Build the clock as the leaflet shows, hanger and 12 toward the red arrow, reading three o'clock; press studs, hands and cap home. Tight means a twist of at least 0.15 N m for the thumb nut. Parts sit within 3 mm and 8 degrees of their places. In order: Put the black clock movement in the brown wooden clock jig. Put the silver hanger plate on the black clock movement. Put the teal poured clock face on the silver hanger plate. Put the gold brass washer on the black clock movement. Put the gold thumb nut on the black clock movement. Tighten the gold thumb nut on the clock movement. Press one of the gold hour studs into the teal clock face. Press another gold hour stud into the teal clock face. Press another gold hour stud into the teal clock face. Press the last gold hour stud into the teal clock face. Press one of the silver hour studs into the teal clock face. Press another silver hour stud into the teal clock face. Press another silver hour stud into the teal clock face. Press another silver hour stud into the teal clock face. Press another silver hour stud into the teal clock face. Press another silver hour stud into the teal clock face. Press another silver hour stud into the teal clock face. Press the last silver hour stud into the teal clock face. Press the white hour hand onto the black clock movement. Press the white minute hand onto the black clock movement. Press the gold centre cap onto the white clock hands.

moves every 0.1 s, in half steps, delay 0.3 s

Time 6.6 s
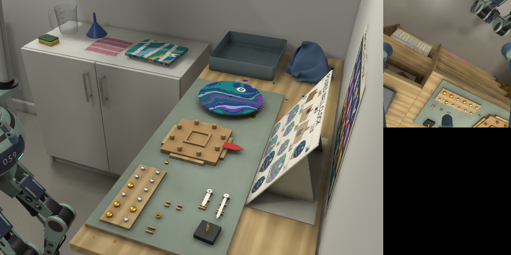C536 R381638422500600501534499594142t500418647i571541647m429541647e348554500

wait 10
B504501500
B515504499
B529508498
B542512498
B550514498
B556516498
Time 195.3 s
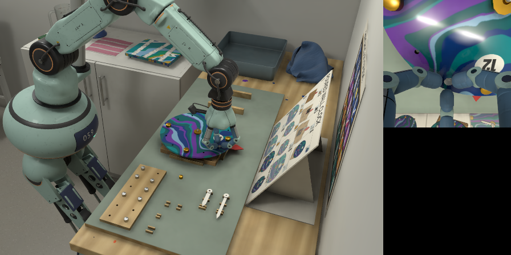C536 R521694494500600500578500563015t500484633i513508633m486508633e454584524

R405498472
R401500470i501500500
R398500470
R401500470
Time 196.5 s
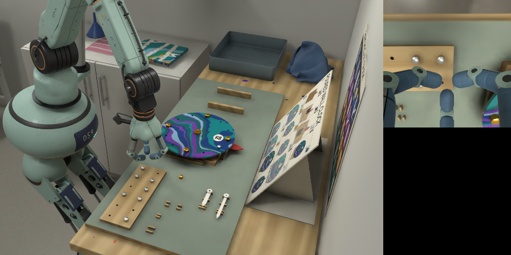C536 R467694479501600500578499563016t500484633i514508633m486508633e428566520

hold
hold
R503512500
R503526500
R503534500
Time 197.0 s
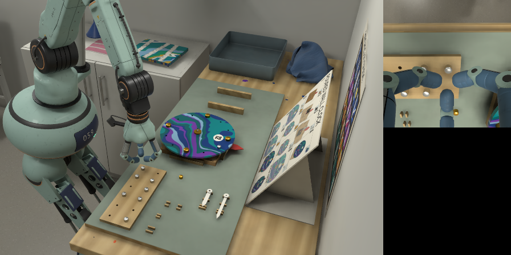C536 R464695478500600500578500563016t500484633i514508633m486508633e427566519

R501538501
R500532500
R499522501
R500510500
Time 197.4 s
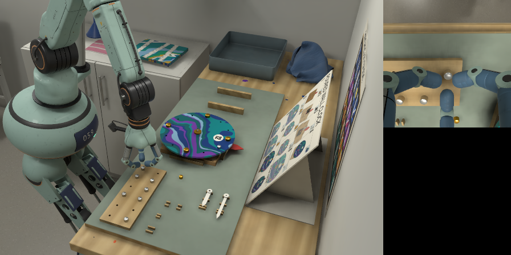C536 R464701478500600500578500563016t500484633i514508633m486508633e430568517

R500504500
hold
Rt500505500i495498500m505498500
hold
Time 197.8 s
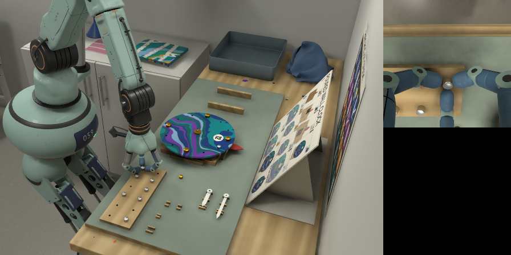C536 R464705478500600500578500563016t500484633i514508633m486508633e432571515

Rt500505500i495498500m505497500
Ri499500499m500500499
Rt500502498i496498497m503498497
Rt500503497i494496495m506497495
hold
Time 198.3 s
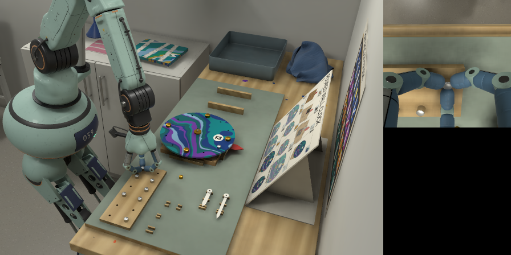C536 R464705478500600500578500563009t500488633i511507634m489506634e432571515

hold
R500492500t500503498
R501480501m505497497
R504468501
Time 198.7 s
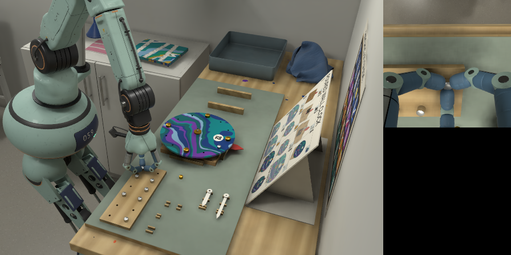C536 R464705478500600500578500563007t500489632i511506633m490506632e432571515

R511460503
R528458508
R548460513
R572472517
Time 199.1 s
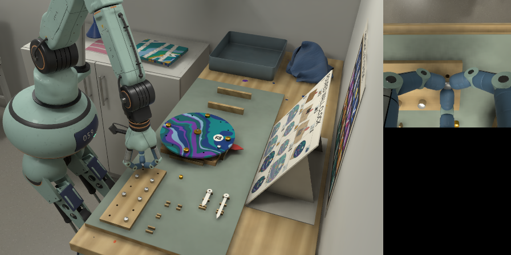C536 R465700478500600500578500563007t500489632i511506633m490506632e430568518

R588484521
R594494524500498500500
R594498524
R591500524
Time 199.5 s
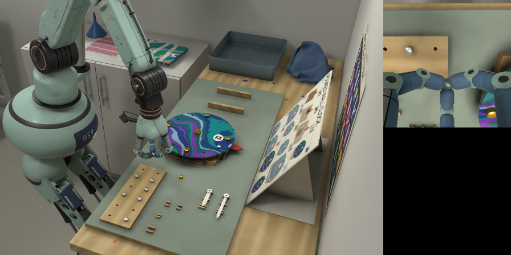C536 R478693481500600500578500563007t500489632i511506633m490506632e433568521

R585502521
R571502519
R558500515
R545498511
